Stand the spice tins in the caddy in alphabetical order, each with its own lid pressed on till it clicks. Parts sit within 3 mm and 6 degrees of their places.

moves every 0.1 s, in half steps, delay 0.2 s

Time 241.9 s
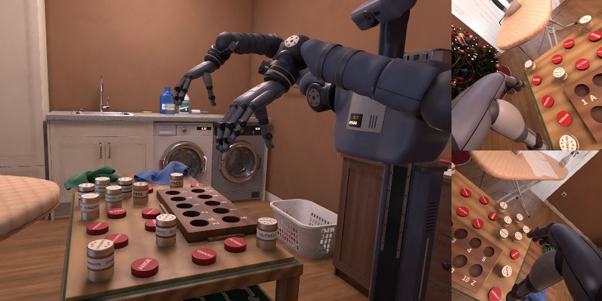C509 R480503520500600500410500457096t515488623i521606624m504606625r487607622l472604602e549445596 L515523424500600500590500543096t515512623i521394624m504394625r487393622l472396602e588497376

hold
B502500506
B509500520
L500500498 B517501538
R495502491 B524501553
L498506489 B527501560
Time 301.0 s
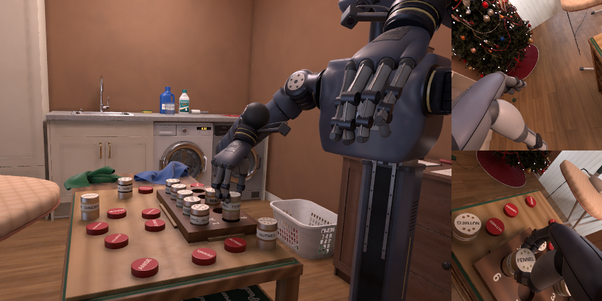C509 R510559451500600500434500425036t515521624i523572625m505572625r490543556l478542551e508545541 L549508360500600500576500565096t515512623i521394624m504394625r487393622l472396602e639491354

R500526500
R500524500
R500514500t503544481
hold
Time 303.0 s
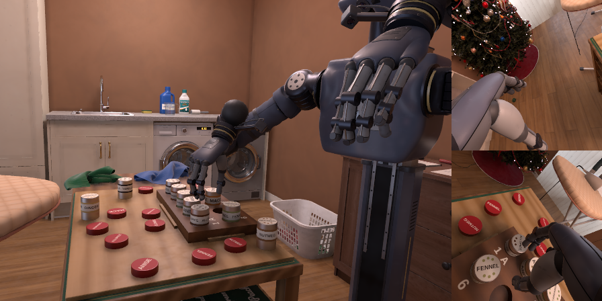C509 R490557453500600500434500425054t515512624i523581626m506581626r490540565l478539558e504537548 L549508360500600500576500565096t515512623i521394624m504394625r487393622l472396602e639491354

R386498511
R387500513
R388502512
R388504512
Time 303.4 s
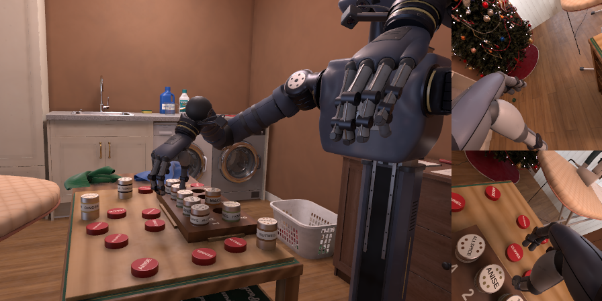C509 R465556456501600500434501425054t515512624i523581626m506581626r490540566l479539559e501532548 L549508360500600500576500565096t515512623i521394624m504394625r487393622l472396602e639491354

R388504512
R388504512
R390508510
R398510509
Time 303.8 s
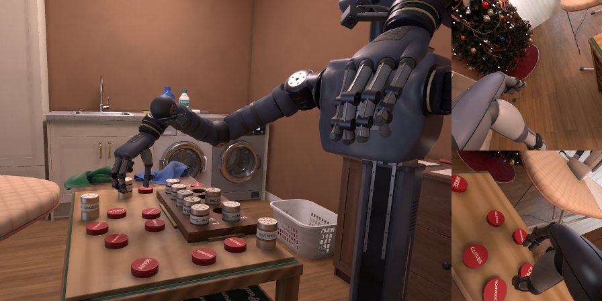C509 R441557459501600500434501425054t515512624i523581626m506581626r490540566l479539559e496529541 L549508360500600500576500565096t515512623i521394624m504394625r487393622l472396602e639491354

R408512509
R435514507
R462516502
R485510500
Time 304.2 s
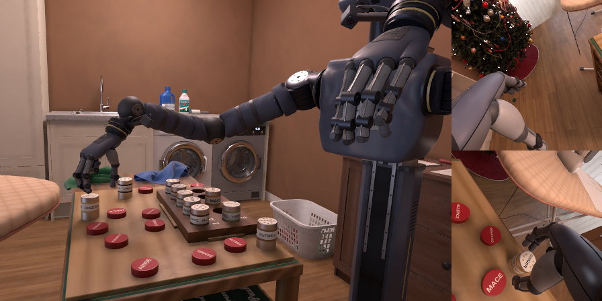C509 R422559461501600500434500425054t515512624i523581626m506581626r490540566l479539559e493526533 L549508360500600500576500565096t515512623i521394624m504394625r487393622l472396602e639491354

hold
hold
hold
R503514499t500504500i500496500m500495500
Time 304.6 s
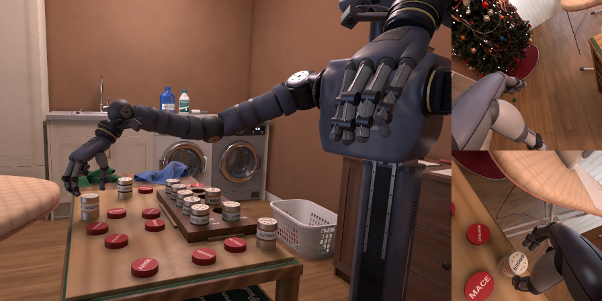C509 R417561461500600500434500425054t515512624i523581626m506581626r490540566l479539559e492525529 L549508360500600500576500565096t515512623i521394624m504394625r487393622l472396602e639491354

R503526499t500505500i500495500m500494500
R500530500t500505500i500495500m500494500
R500524500t500504500i500494500m500494500
Rt500504500i500494500m500494500
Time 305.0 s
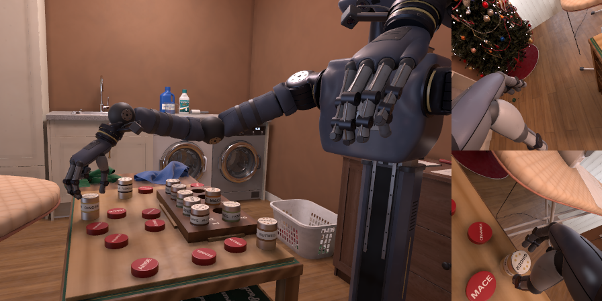C509 R417563461500600500434500425048t515515625i523578626m506577626r490540566l479539559e493526529 L549508360500600500576500565096t515512623i521394624m504394625r487393622l472396602e639491354

R500504500t500504500i500494500m500497500
R500500500t500501499i500499499m500498499
R502498501t501518496i499492498m500491497r500500498l500500499
R508482501t503535490i498484496m499484494r500500497l500500497
